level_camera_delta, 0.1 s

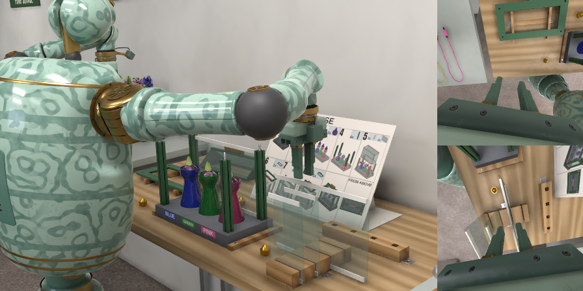R 175 381 1231, 0 100 0, 78 0 63, 26. L -372 283 1843, 0 100 0, 36 0 -93, 34. Base. Camera 600, -1 24 97, 100 5 0

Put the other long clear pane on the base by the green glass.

R498507500500500500500 L500500500 B500500500
